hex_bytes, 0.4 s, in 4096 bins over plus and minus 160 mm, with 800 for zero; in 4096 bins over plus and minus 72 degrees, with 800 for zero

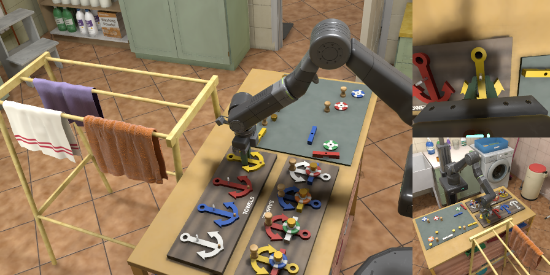R 14 1076 1163, 0 100 0, 41 0 91, 16. Base. Camera 1109, -7 64 77, 99 12 0

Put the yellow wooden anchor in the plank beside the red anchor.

8037FB828800800800B6C800800800
